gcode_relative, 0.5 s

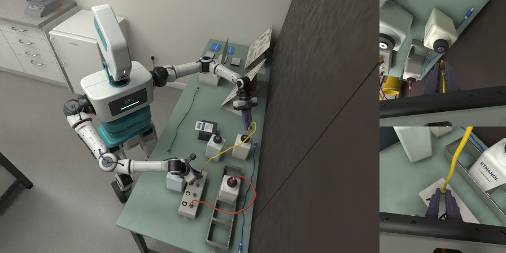R 549 166 84, 8 58 -81, 99 -14 0, 14. L 537 516 248, 56 -16 -81, 28 96 0, 14. Base. Camera 977 -292 1217, -50 42 -76, 60 80 5

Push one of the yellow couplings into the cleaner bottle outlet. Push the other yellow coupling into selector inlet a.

T1 G91 G1 X0.0 Y0.0 Z0.0 A0.0 B0.0 C0.0 S0.2
T2 G91 G1 X0.3 Y0.0 Z-17.2 A0.0 B0.0 C0.0 S0.2
